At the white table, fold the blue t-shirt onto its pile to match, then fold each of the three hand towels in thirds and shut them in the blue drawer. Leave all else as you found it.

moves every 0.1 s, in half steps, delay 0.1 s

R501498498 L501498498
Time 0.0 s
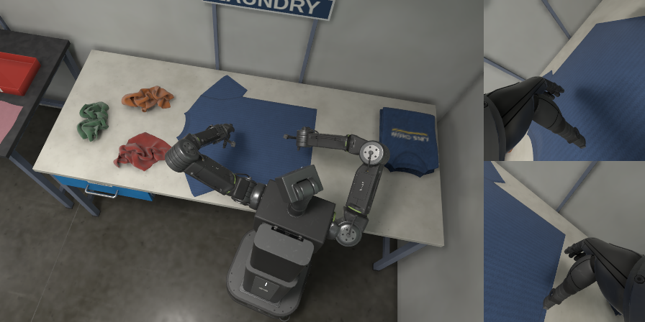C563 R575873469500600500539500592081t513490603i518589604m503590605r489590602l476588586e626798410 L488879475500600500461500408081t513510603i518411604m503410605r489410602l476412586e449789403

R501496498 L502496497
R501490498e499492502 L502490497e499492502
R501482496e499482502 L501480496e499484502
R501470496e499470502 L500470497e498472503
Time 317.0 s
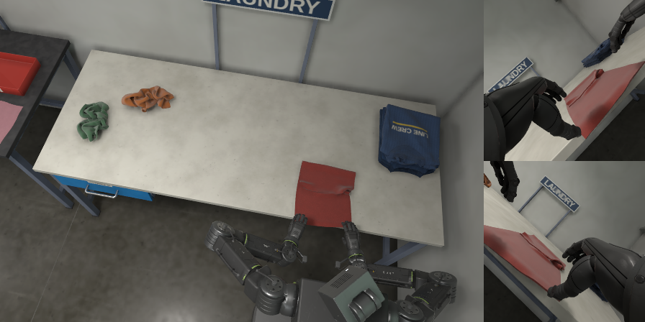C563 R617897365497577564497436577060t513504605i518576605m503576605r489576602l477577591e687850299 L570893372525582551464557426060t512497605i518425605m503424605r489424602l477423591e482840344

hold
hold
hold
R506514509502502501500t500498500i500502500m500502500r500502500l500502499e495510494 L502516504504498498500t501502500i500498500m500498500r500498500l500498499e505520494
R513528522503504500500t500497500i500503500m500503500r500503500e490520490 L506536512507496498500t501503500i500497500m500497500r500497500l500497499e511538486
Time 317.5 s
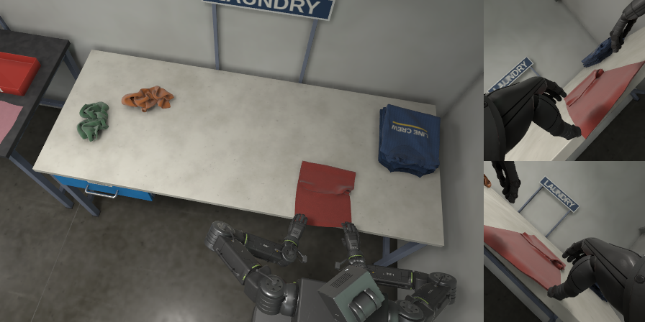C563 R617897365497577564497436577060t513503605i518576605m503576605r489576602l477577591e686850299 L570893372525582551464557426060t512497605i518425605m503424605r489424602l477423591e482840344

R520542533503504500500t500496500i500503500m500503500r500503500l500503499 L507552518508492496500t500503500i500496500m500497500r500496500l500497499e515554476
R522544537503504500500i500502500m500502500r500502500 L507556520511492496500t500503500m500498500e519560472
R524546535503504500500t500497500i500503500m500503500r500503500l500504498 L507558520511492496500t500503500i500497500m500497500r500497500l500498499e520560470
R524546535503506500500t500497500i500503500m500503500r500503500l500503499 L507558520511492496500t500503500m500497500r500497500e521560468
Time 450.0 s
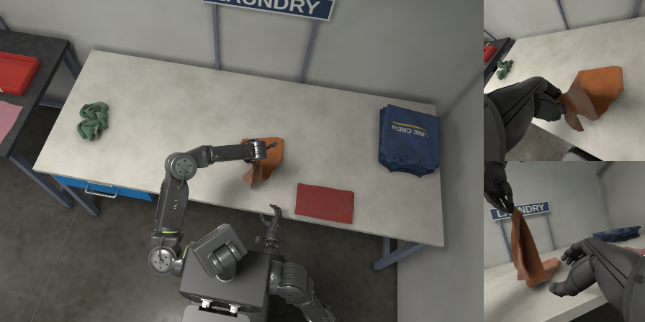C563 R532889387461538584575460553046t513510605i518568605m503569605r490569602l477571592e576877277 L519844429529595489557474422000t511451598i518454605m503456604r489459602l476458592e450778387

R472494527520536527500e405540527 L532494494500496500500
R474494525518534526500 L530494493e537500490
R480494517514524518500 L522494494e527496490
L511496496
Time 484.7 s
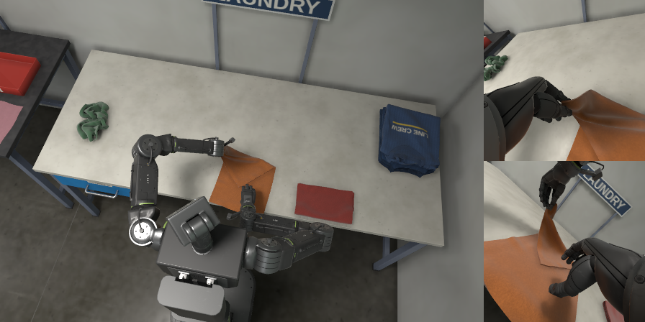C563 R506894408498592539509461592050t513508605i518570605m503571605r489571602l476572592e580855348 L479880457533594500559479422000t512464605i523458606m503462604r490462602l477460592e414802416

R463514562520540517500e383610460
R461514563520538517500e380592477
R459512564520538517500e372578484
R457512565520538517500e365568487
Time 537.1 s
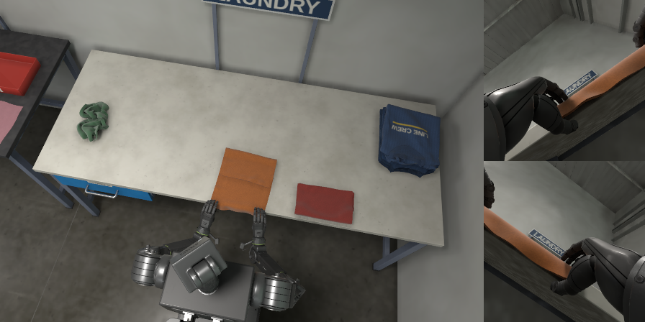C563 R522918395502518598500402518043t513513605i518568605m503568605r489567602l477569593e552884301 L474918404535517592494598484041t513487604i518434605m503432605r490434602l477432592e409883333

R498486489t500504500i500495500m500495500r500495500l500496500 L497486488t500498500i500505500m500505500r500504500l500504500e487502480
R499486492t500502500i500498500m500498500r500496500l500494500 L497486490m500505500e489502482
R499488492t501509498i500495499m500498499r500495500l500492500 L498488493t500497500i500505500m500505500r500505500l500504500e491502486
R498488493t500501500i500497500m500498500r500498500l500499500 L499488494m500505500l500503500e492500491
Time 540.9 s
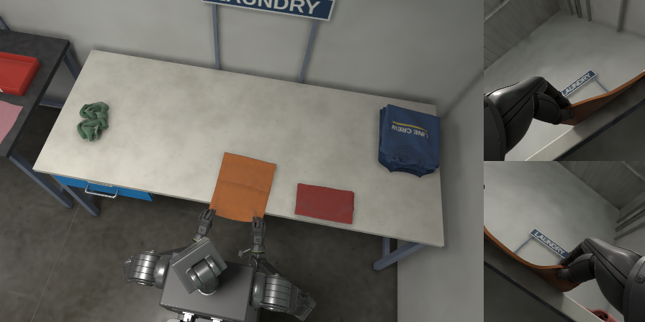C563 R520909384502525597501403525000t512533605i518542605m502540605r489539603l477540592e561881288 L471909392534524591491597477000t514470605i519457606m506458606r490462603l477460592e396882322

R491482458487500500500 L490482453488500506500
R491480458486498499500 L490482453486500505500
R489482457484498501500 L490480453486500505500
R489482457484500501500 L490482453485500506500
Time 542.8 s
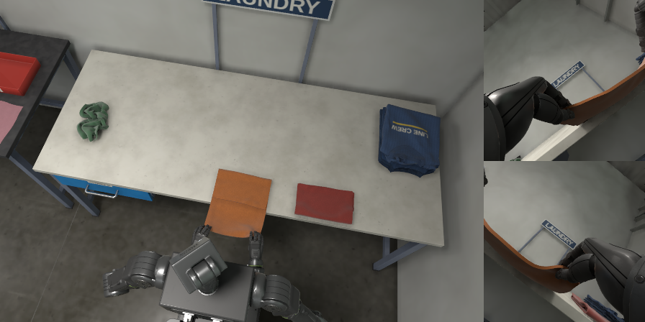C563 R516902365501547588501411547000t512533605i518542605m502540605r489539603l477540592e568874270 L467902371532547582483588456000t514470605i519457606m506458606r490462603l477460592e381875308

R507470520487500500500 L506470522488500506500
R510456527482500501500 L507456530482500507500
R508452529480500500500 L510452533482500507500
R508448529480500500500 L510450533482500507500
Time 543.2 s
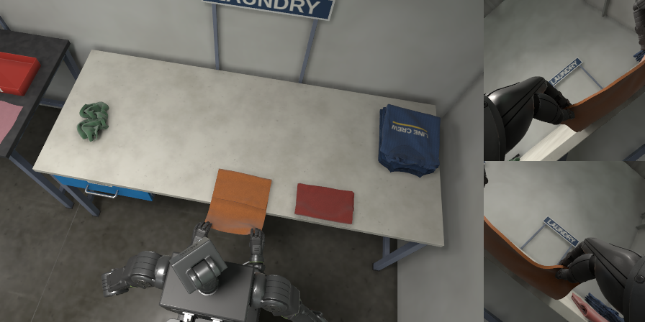C563 R517897368502554584501416554000t512533605i518542605m502540605r489539603l477540592e570873270 L468897375530554579481584449000t514470605i519458606m506458606r490462603l477460592e380874308

R507450530480500500500 L512450534482500507500
R509456534479500502500 L511456538480500507500
R511462538479500502500 L512462541480500507500
R511468543479498502500 L511468546480500507500
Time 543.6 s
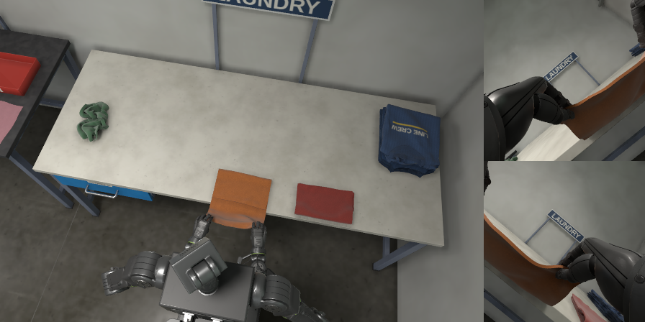C563 R519891373502562578502422562000t512533605i518542605m502540606r489539603l477540592e571873271 L469891380528562573478578442000t514470606i519458606m506458606r490462603l477460592e380874310

R511472543477498500500 L513472547480500507500
R509472544477498500500 L513472547481500508500
R509472544477500500500 L513472547481502508500
R509472544480500500500 L513472547480502507500
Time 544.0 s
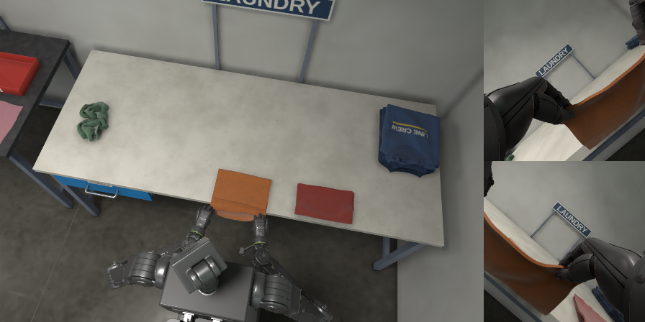C563 R520887380501571570501430571000t512533605i518542605m502540606r489539603l477540592e573873278 L471887388525571566475570433000t514470606i519458606m506458606r490462603l477460592e383876316

R512474544477500500500 L513474547478500509500
R511480546477500500500 L513480550478500509500
R511488548474500501500 L515488551476500509500
R512494551473500500500 L515494554474500511500
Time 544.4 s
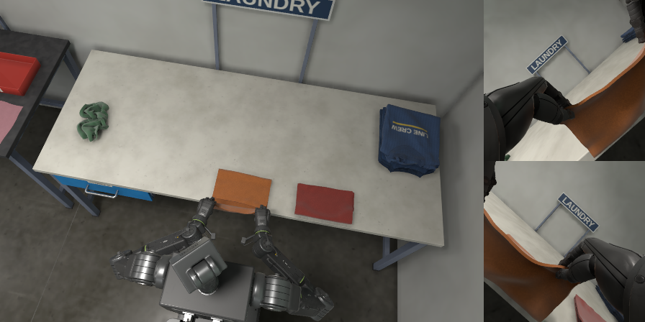C563 R522884387501580561502439579000t512533605i518542605m502540606r489539603l477540592e575873288 L473884396521579557472561426000t514471606i519458606m506458606r490462603l477460592e386876326

R512498551472500501500 L515496554473500510500
R513498552472498501500 L514498555474502511500
R513498552472498501500 L514498555474502511500
R513496552472500501500e504478575 L514498555474500511500e533480572
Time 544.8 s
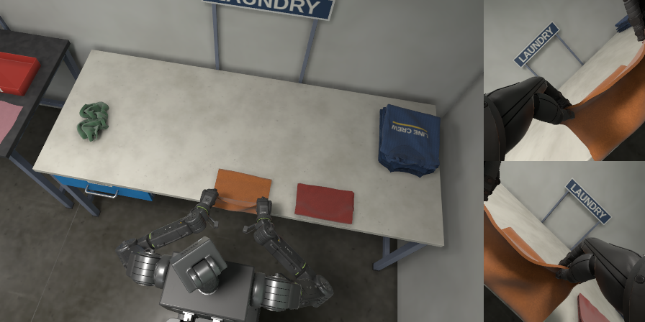C563 R524884397500589546501454589000t512533605i518542605m502540606r489539603l477540592e576871302 L476884405516589543468546417000t514471606i518458606m506458606r490462603l477460592e392874340

R512498551472500501500 L514498555473500510500
R512506551470500500500 L514506555473500510500
R510514550470500500500 L513514552472500511500
R510520550470500500500 L513520552472500511500
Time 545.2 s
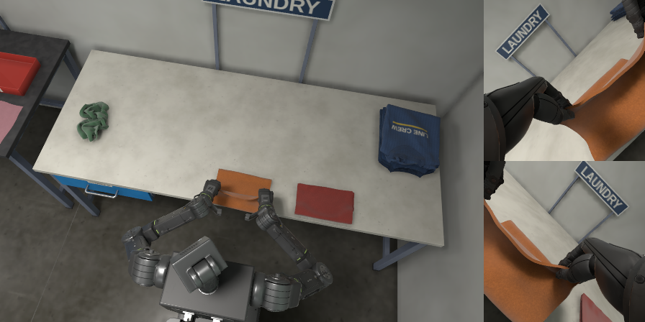C563 R526885404500595533502467594000t512533605i518542605m502540606r489539603l477540592e576868311 L477885413512594531466533412000t514471606i518458606m506458606r490462603l477460592e396872348

R511524548470500500500 L513522550472500511500
R511524548469500502500 L512524551472500511500
R511524548469500502500 L512526551472500511500
R510524547469500502500t504533483 L512526551472500511500
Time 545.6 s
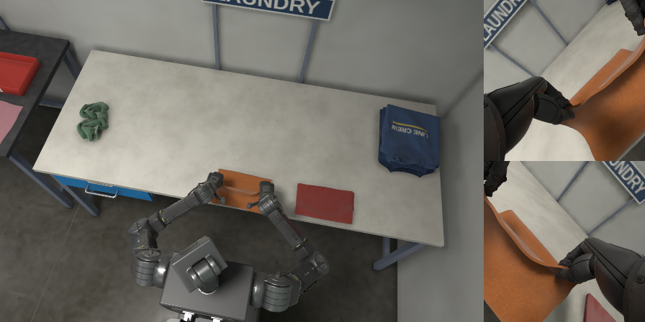C563 R528889411500599516502484599000t512533605i518542606m502540606r489539603l477540592e573866321 L479889421506599515465516408000t514471606i518458605m506458606r490462603l477460592e403869356

R510526547470500500500 L513526550472500511500
R507528540470500500500 L511528543472500511500t503466483
R506532535470500500500e479470559 L510530537470500510500e547464545
R504532531469500502500e483462560 L509532532472500511500e540456547
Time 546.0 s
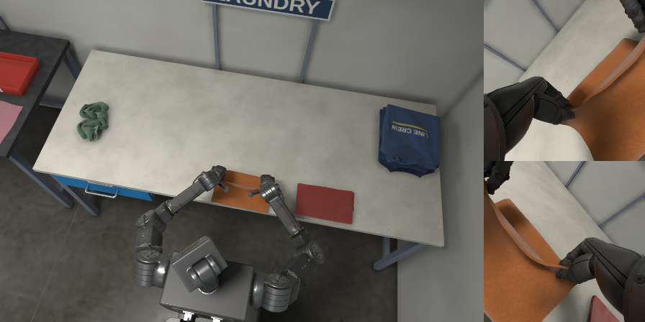C563 R529894418500600498502502600000t512534605i518542606m502541606r489539603l477540592e569863331 L481894429500600499464499407000t514471606i518458605m506458606r490462603l477460592e411865363

R506534529469500502500e485454561 L507534530472500511500e539450549
R506534529470500500500e479454562 L507534530472500511500e544448548
R508534529470500500500e472452561 L506534532472500511500e552446544
R508534529470500500500e463454562 L507534530472500511500e560444540
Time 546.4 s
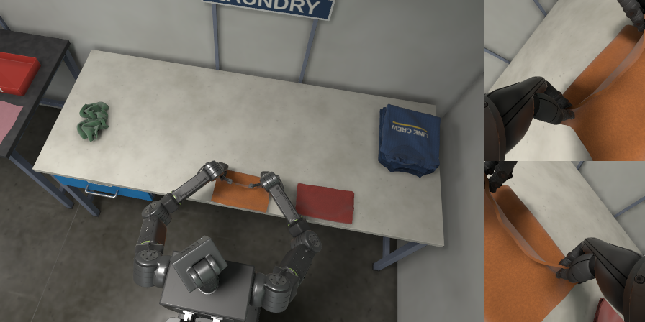C563 R530900423499598481501519598000t512534605i518542606m502541606r489539603l477540592e566857340 L482900433493598482465481408000t514471606i518458605m506458606r490462603l477460592e417858371

R507530528472500501500e454460558 L506530529474500511500e566446535
R503520520480500500500 L503520520481500508500e552460524
R501510508
L499502502
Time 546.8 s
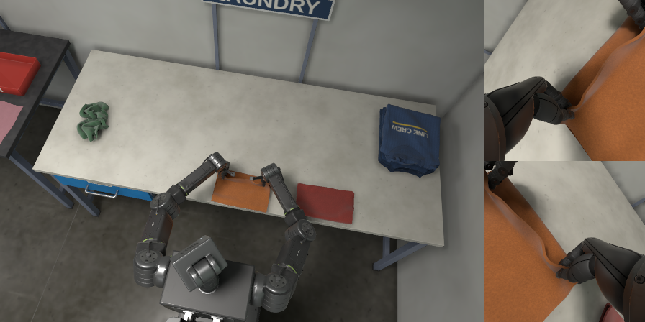C563 R531905427499594466501534594000t512534605i518542606m502541606r489539603l477540592e560850349 L483905437488594469466466412000t514471606i518459605m506458606r490462603l477460592e426850376

hold
R500498497
hold
hold
hold
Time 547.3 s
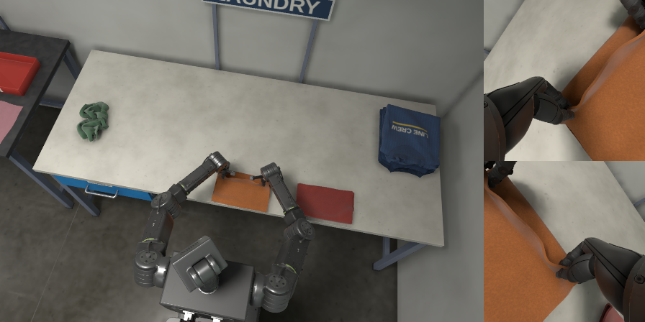C563 R531905427499594466501534594000t512534605i518542606m502541606r489539603l477540592e559850350 L483905438488594468466466412000t514471606i518459605m506458606r490462603l477460592e428849377

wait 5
R500500503 L502498501
R500500507t503526488i498486493m502494496r500501500l499502500 L502498507t502472488i498513494m498507496r500498500l500498500e515486506
R500498510t501509496i499499499m502502499r500506500l498507501 L504498508t500489496i499500499m498499498r500495499l499493500e516482509
R500494510t500503499i500499499m501502499r500505500l499505500 L503496510t499494498i500497500m498498499r500493500l499494500e514480508
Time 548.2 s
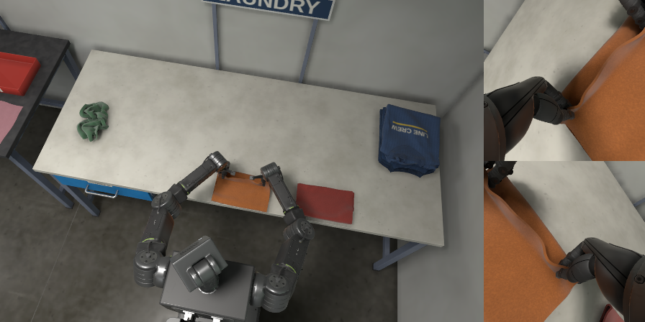C563 R531905427499594466501534594000t512534605i518543606m502541606r489539603l477540592e558850350 L483905438488594468466466412000t513471606i518459605m506458606r490462603l477460592e428849377

R498492509t501495499i500505499m501507499r500509500l501507500 L504494508t500502499i501492500m498492500r500491500l500490500
R498490509t501498500i499501499m501503500r500503500l501503499 L504492508t500499499i500496500m498496500r500494500l501496500
R500490510t501492499i499506498m502508499r500507500l500506500 L504490508t500505499i500491499m499492499r500492500l501494500
R502490511t500496500i500503500m501503500r500503500l500504500 L503488510t500502500i500497500m500498500r500496500l500497500
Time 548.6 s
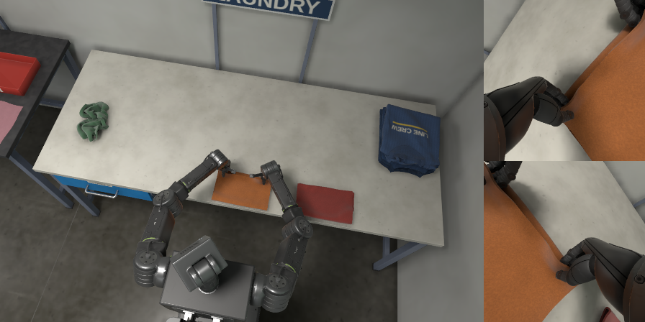C563 R531905429499594466501534594003t513532604i518547605m503547605r489547602l477547592e557849351 L484905440488594468466466412006t513470604i518452606m503451606r490453602l477450592e430846378

R502488511t500493500i500507500m500507500r500508500l500507500 L502486511t500507500i500494500m501494500r500492500l500494500
R500486513t500496501i500503501m499503501r500505500l500506500 L503486512t500503500i500498500m501497500r500496500l500495500
R501484516t500492500i500508500m500508500r500509500l500508500 L505484514t500508500i500493500m500492500r500492500l500492500
R502480517t500498500i500502500m500502500r500502500l500503500 L504482515t500502500i500498500m500498500r500498500l500497500
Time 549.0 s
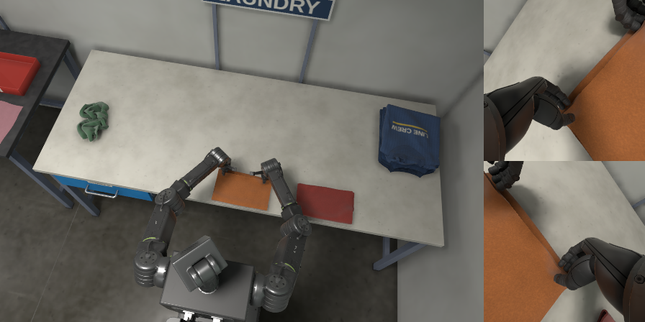C563 R531903432499594466501534594017t513525605i518554605m503554605r489555602l477555592e554847354 L485903442488594468466466412018t513476604i518445605m504445605r490445602l477444592e433844379

R502476517t500494500i500506500m500506500r500506500l500507500 L504476515t500507500i500494500m500494500r500494500l500493500
R502470517t500490500i500510500m500510500r500510500l500510500 L504470515t500510500i500490500m500490500r500490500l500490500
R501462516t500487500i500513500m500513500r500511500l501511500 L505462514t500513500i500488500m500488500r500488500l501490500
R502458511r500509500 L503458512t500509500i500491500
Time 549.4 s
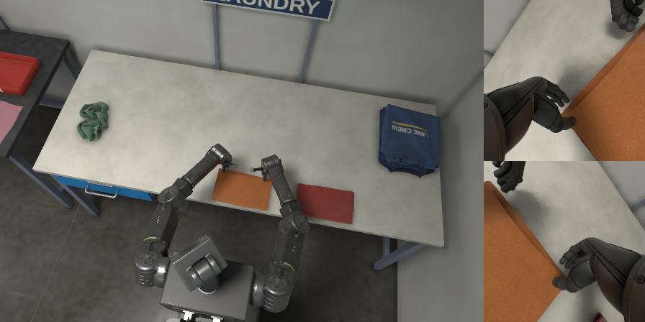C563 R532900435499594466501534594031t513518605i518561605m503561605r489562603l477563592e553844355 L485900445488594468466466412032t513483604i518438605m503438605r490438602l477435592e436841380

R501466506l500505500e498476513 L500466507r500496500l500496500
hold
Rt500499500
hold
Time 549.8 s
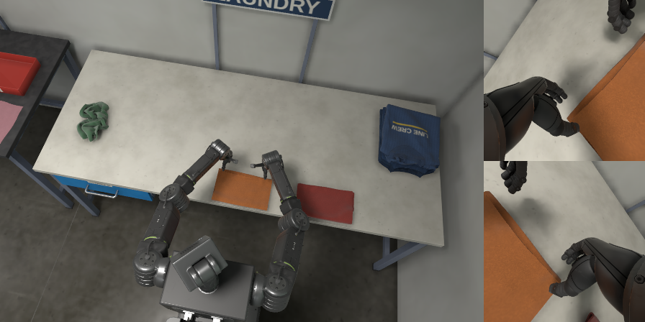C563 R532895437500594466501534594049t513509605i518570605m503570605r489571603l477572592e553841357 L486895447488594468466466412049t513492604i518429605m503430605r490429602l477428592e437838381

hold
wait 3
R499498494 L498498493
hold
hold
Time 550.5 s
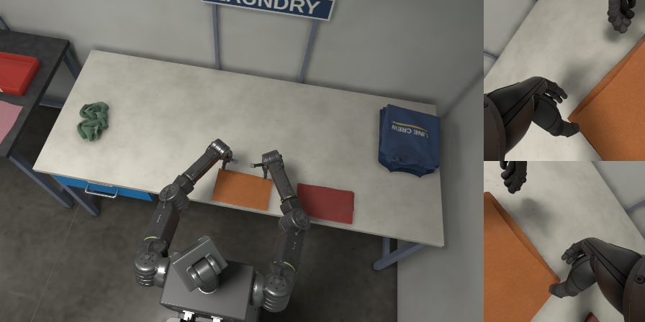C563 R532894437500594466501534594050t513508605i518570605m503570605r489571603l477573592e553841357 L486894447488594468466466412050t513492604i518429605m503430605r490429602l477428592e437838381

R498496496
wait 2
R500498497
R495492484503500500500 L493490482504500498500e469504504
R488480456508500499500e558502473 L483478455508500496500e416510505
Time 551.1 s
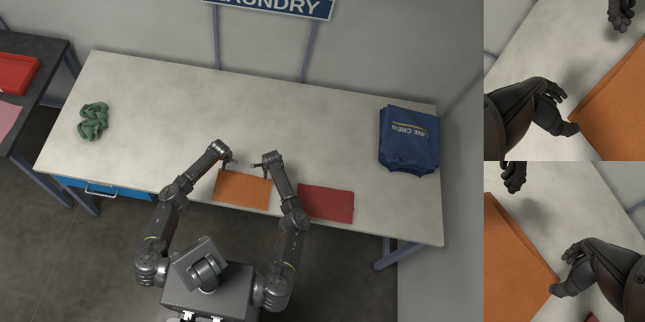C563 R532894436499594466501534594050t513508605i518570605m503570605r489571603l477573592e553841357 L486894447488594468466466412050t513492604i518429605m503430605r490429602l477428592e436839381

R478470429513498500500e591496455 L472470427512500494500e375508504
R474464408517498500500e604482448 L465464406515502494500e362494502
R470464400516498502500e597472450 L464464398515502494500e370476498
R471464398516498502500e586462455 L463464395513504492500e382462494
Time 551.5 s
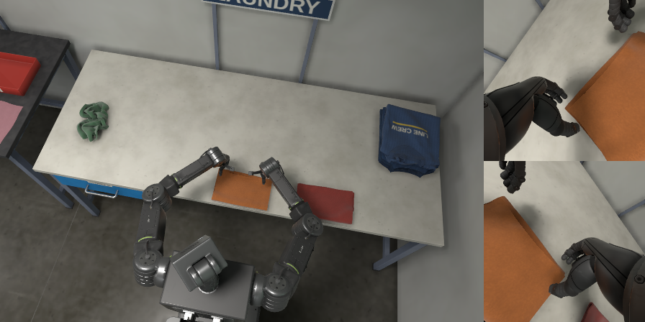C563 R529890427501597474501526597050t513508605i518570605m503571605r489571603l477573592e565841351 L482890437490597476465474410050t513492604i518429605m503429605r490429602l477428592e420840381

R471464401513498502500e574454461 L464464398513502492500e396452492
R471464401514498501500e565448463 L464464398510502493500e407446491
R471464401514498501500e557444467 L463464400512502494500e418448486
R471464401514498501500e547446470 L464462401513504492500e425450484
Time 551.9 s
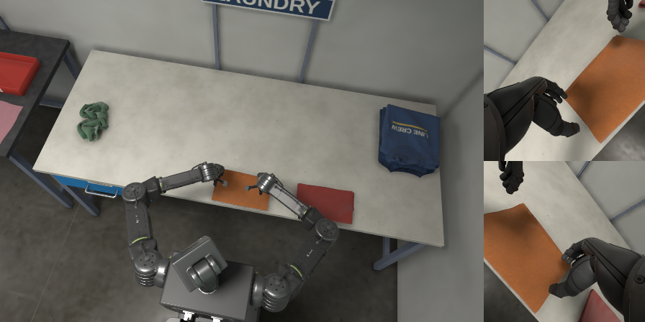C563 R525884412501599483500517599050t513508605i518570605m503571605r489571603l477573592e578834344 L477884422493599485464483408050t513492604i518429605m503429605r490429602l477428592e401833380

R470464403516496502500e540450473 L464462401513504492500e433456480
R470464403516496502500e534450475 L464462401513502492500e436454479
R475468419512498501500e525456484 L471468416511502496500e452456484
R485478446507498500500 L482480444
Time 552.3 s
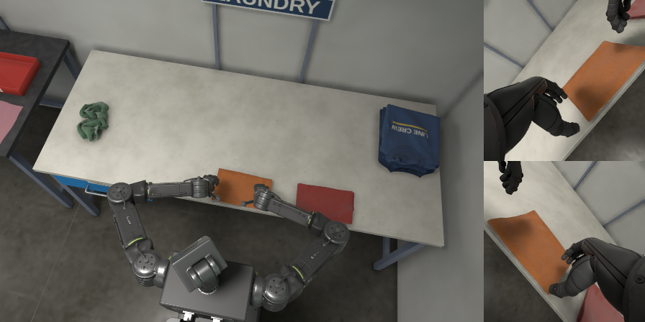C563 R520879397500600493498507600050t513508605i518570605m503571605r489571603l477573592e586826339 L471879407497600493462493408050t513492604i518429605m503429605r490429602l477428592e390826377

hold
hold
L500498497498500499500
hold
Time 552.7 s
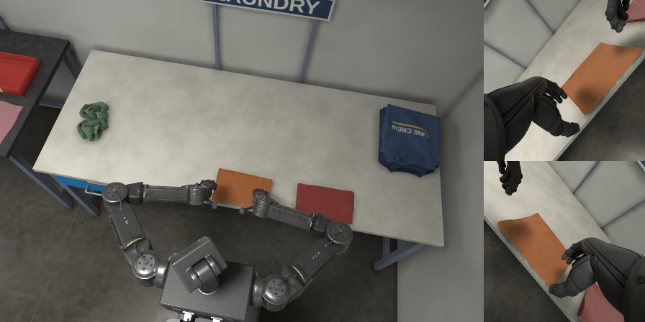C563 R519877393500600495498505600050t513508605i518570605m503571605r489571603l477573592e588823338 L470877402498600495461495408050t513492604i518429605m503429605r490429602l477428592e386822376

hold
hold
B501503500
B501508500
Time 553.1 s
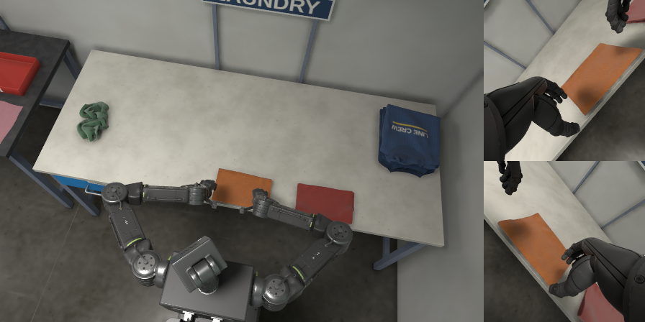C563 R519877393500600495498505600050t513508605i518570605m503571605r489571603l477573592e588822338 L470877402498600495461495408050t513492604i518429605m503429605r490429602l477428592e386822375

B502514500
B504520500
B505525500
B506531500
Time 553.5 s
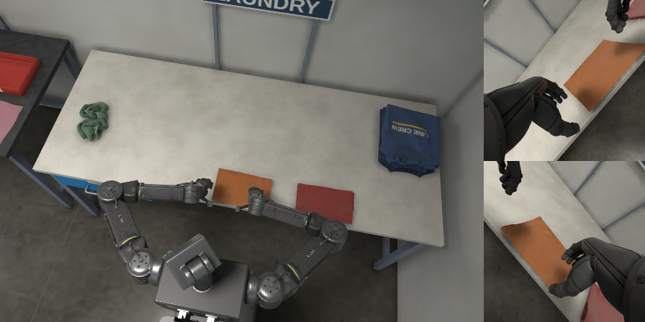C563 R513877395500600495498505600050t513508605i518570605m503571605r489571603l477573592e583822340 L464877404498600495461495408050t513492604i518429605m503429605r490429602l477428592e381822377

B507536500
B508542499
B508546500
L496500499 B509551500
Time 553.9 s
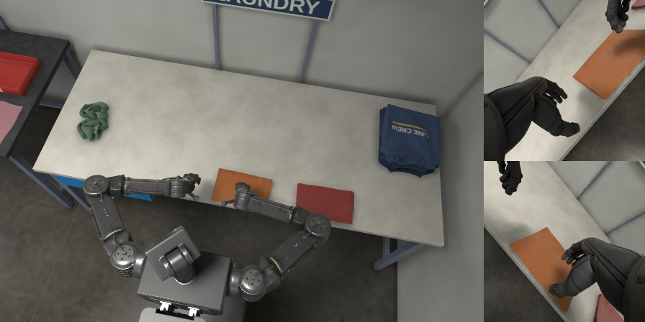C563 R499877401500600495498505600050t513508605i518570605m503571605r489571603l477573592e569822345 L449877410498600495461495408050t513492604i518429605m503429605r490429602l477428592e367822383

B510555500
B511559499
B512563500
B513566500
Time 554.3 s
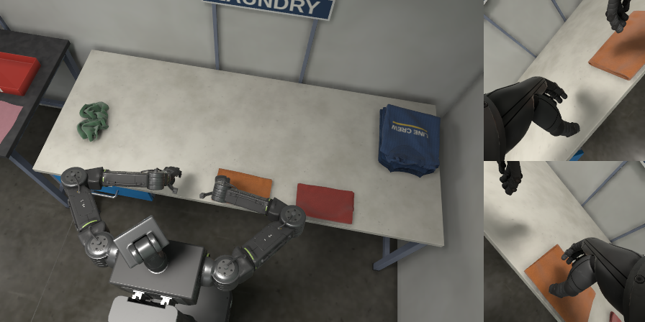C563 R476877409500600495498505600050t513508605i518570605m503571605r489571603l477573592e548822353 L427877419498600495461495408050t513492604i518429605m503429605r490429602l477428592e346822391

B513568500
B513570499
B513573499
B514574499
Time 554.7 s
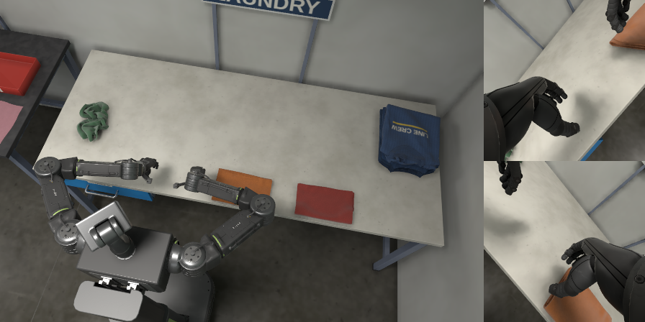C563 R446877421500600495498505600050t513508605i518570605m503571605r489571603l477573592e514822366 L396877431498600495461495408050t513492604i518429605m503429605r490429602l477428592e312822405

B514575500
B514575500
B514575500
B514574500
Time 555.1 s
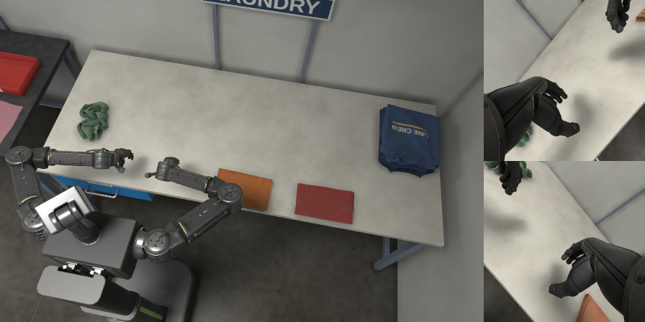C563 R420877432500600495498505600050t513508605i518570605m503571605r489571603l477573592e492822375 L370877441498600495461495408050t513492604i518429605m503429605r490429602l477428592e290822413

B514573500
B513572499
B513570499
B512568500
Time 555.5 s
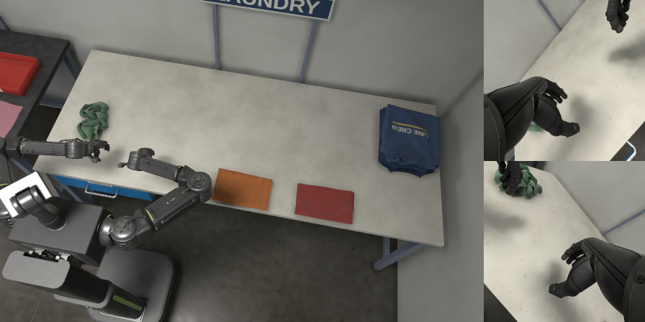C563 R391877443500600495498505600050t513508605i518570605m503571605r489571603l477573592e463822386 L342877452498600495461495408050t513492604i518429605m503429605r490429602l477428592e261822425

B512565500
B512562500
B511558499
B510554500
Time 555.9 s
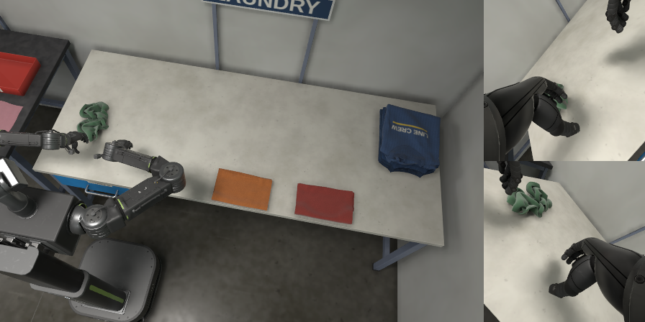C563 R363877454500600495498505600050t513508605i518570605m503571605r489571603l477573592e431822399 L313877464498600495461495408050t513492604i518429605m503429605r490429602l477428592e230822437

B509549500
B508545500
R502500497 B507540499
B507535500
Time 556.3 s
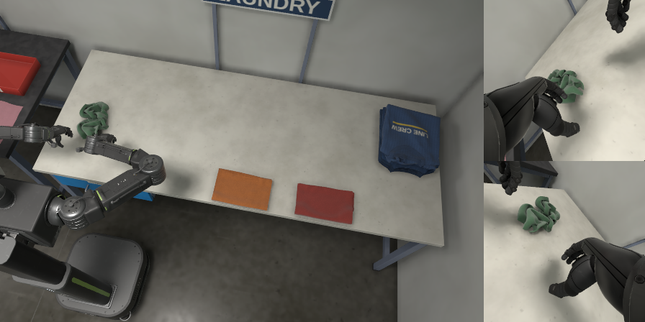C563 R347877460500600495498505600050t513508605i518570605m503571605r489571603l477573592e417822404 L297877470498600495461495408050t513492604i518429605m503429605r490429602l477428592e215822443

B506529500
B505524500
B503518500
B502512500
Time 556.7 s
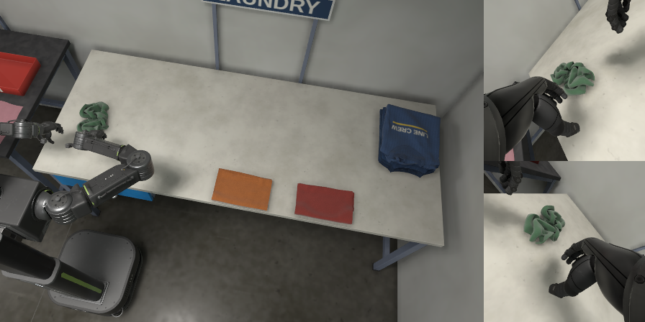C563 R335877465500600495498505600050t513508605i518570605m503571605r489571603l477573592e403822410 L286877475498600495461495408050t513492604i518429605m503429605r490429602l477428592e202822449

B501506500
hold
hold
hold
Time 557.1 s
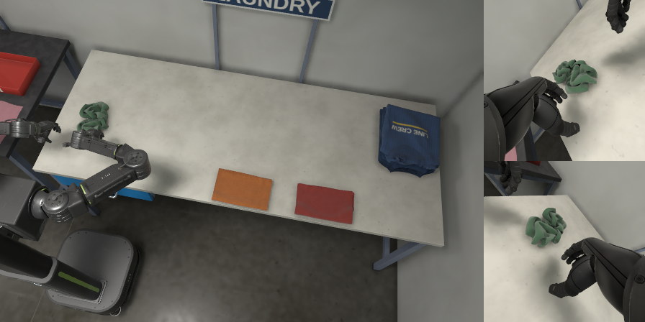C563 R334877466500600495498505600050t513508605i518570605m503571605r489571603l477573592e402823410 L284877475498600495461495408050t513492604i518429605m503429605r490429602l477428592e200822449

hold
hold
R492516501513498500500
R486532505523496500500
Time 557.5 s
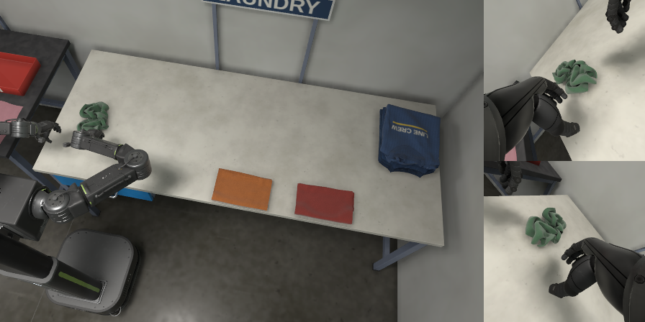C563 R334877466500600495498505600050t513508605i518570605m503571605r489571603l477573592e402823410 L284877475498600495461495408050t513492604i518429605m503429605r490429602l477428592e200822449

R480546507532494501500
R478550509536494502500
R477552508539494502500
R477552510539494502500t500501500i500499500
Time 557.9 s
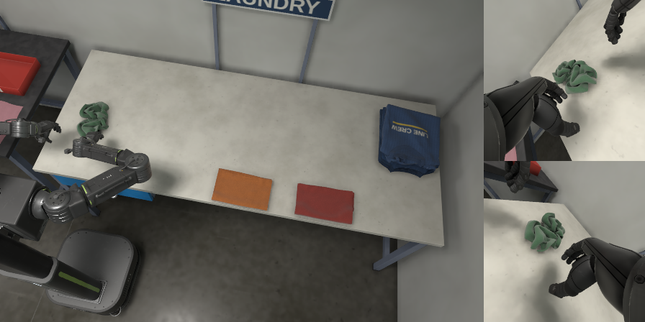C563 R331884468500599511496489599050t513508605i518570605m503571605r489571603l477573592e401828410 L284877475498600495461495408050t513492604i518429605m503429605r490429602l477428592e200822449

R478550513539494502500m500499500
R480546517539496502500m500499500r500499500l500499500
R480544520539498502500t500505500i500497500m500498500e476556495
R479544522540500503500t500502500i500499500r500498500e474556495
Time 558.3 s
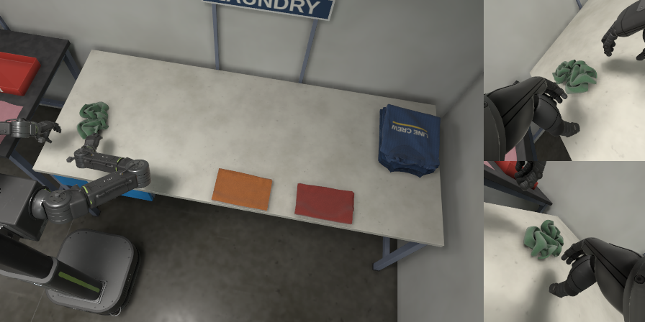C563 R327891471498595532493468595048t513509605i518569605m503570605r489570603l477572592e399838408 L284877475498600495461495408050t513492604i518429605m503429605r490429602l477428592e200822449

R479544524539500504500t500507499i500496500m500498500l500499500
R479542522538500503500t500499500i500500501m500499500
R486530515526500502500i500501500
hold
